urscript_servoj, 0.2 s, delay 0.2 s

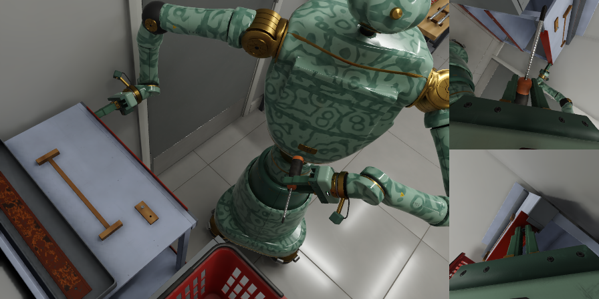R joints -4 84 -79 83 -32 -106 75, 249 -674 908, 90 -44 0, -33 -67 -66, 8. L joints 58 37 -69 126 92 -61 97, 335 -34 1036, -4 -80 -60, 7 -60 80, 26. Torso joints 377. Base. Camera 870 -167 1838, -58 -7 -81, -31 94 14
servoj([-0.0622, 1.4636, -1.3718, 1.4490, -0.5544, -1.8485, 1.3078]) # right
rq_move(237) # right
servoj([1.0088, 0.6419, -1.2078, 2.2033, 1.6133, -1.0613, 1.6963]) # left
rq_move(195) # left
set_torso([0.377])
set_base([0.000, 0.000, 0.0000])

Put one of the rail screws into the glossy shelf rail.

servoj([-0.0722, 1.4643, -1.3724, 1.4564, -0.5390, -1.8702, 1.3179]) # right
rq_move(255) # right
servoj([1.0078, 0.6437, -1.2075, 2.2073, 1.6114, -1.0606, 1.6975]) # left
rq_move(255) # left
set_base([0.000, 0.000, 0.0004])
